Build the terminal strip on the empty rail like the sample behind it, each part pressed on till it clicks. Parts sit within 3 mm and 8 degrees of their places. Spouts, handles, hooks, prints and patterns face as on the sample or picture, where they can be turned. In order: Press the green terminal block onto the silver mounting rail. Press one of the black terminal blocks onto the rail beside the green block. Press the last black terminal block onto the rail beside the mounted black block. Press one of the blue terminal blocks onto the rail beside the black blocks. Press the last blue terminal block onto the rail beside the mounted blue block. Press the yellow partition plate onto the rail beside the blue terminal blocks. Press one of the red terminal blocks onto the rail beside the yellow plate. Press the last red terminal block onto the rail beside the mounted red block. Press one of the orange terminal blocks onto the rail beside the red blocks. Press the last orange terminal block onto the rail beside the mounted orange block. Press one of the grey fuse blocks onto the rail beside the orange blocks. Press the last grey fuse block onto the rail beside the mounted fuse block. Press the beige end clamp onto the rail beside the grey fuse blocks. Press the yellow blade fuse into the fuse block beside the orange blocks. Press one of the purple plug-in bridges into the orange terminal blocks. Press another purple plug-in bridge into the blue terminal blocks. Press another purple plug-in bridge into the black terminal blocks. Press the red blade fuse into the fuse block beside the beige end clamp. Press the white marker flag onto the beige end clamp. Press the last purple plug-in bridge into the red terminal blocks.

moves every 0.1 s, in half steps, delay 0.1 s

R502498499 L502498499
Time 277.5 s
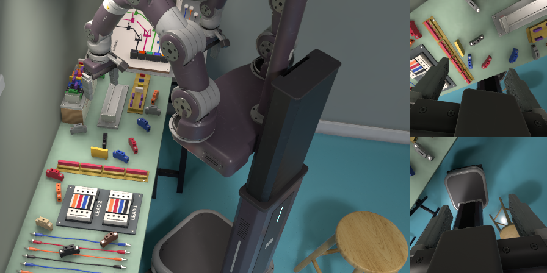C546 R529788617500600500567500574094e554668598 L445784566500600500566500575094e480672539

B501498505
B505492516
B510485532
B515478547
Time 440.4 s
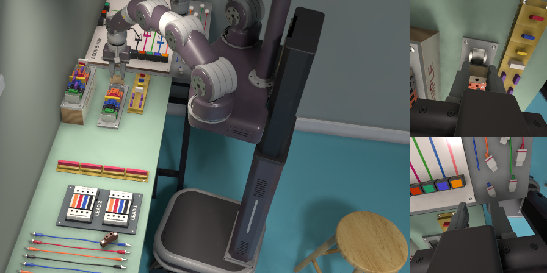C546 R505817678500600500600500492037e512690669 L451826634501600500600499493029e484726590

L502522495
L503516496
L501514497
L501512497
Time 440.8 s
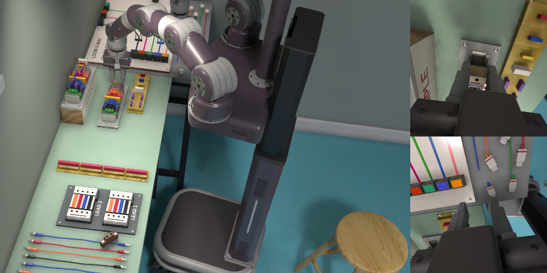C546 R505817678500600500600500492037e512690669 L451831633501600500600499493029e483730590

L501514497
L501514497
L503520496
R499500498 L503526496
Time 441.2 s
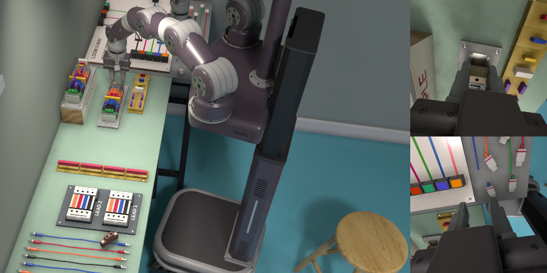C546 R505817677499600500600501492037e512690669 L451833633500600500600500493029e483732590

L503530496
L503522496
L503514496
L503504496
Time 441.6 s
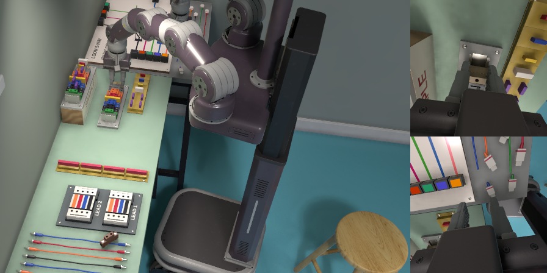C546 R505817677499600500600501492037e512691669 L451833633500600500600500493029e483733590

L503494496
L503492496
hold
hold
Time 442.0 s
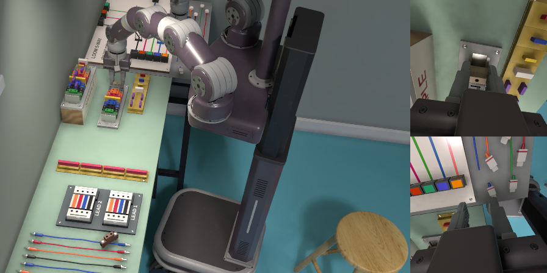C546 R505817678500600500600500492037e512690669 L451833633500600500600500493029e483732590

hold
L503496496
R503498496
hold
hold
L501498497
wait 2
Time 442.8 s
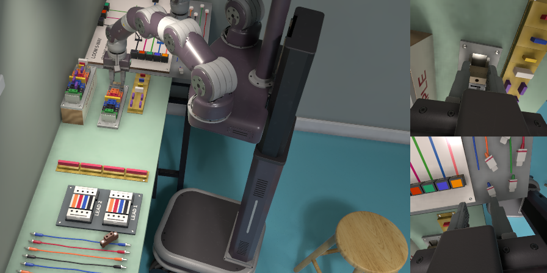C546 R505817677500600500600500492037e512690669 L451833633500600500600500493029e483732590

hold
L501498497500500500510
L501498497500500500508
hold
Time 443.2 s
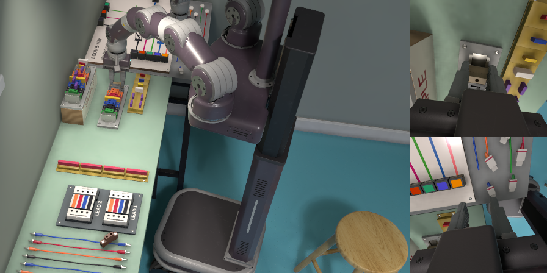C546 R505817677500600500600500492037e512690669 L451833633500600500600500493040e483732590

L504486498
L506468499
L525460505
L555464515
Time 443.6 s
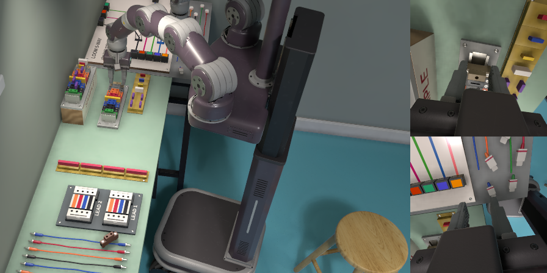C546 R505817677500600500600500492037e512690669 L451830634500600501600500493037e483729590

L577478524
L585498527500502500500
L574508523
L553512516
